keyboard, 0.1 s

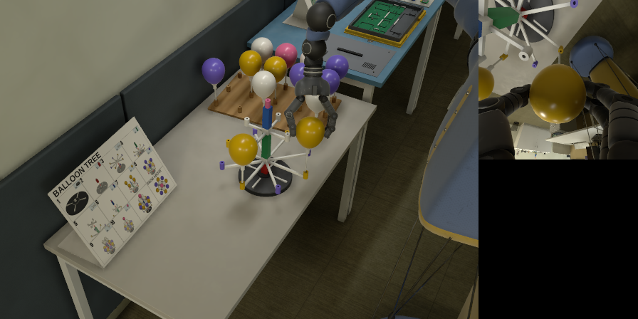R 224 1110 1374, -1 90 -45, 100 3 2, 85, tips 0 -56 176, 15 52 178, -15 51 178. Base. Camera 2138, 0 67 74, 100 1 0

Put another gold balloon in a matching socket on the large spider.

> x15
